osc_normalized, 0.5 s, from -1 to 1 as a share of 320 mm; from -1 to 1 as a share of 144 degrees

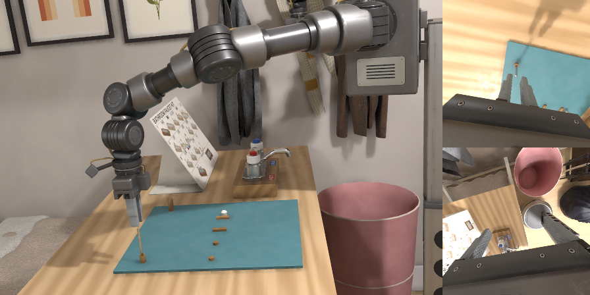R 380 -400 410, -1 0 -100, -97 -24 0, 110. L 576 572 122, 0 0 -100, 24 -97 0, 18. Base. Camera -57 1492 575, 38 -89 -26, -92 -37 -10

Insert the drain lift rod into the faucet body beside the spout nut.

[0.000, 0.000, 0.000, 0.000, 0.000, 0.000, -1.00, 0.000, 0.001, -0.080, 0.000, 0.000, 0.000, 0.68, 0.000, 0.000, 0.000]
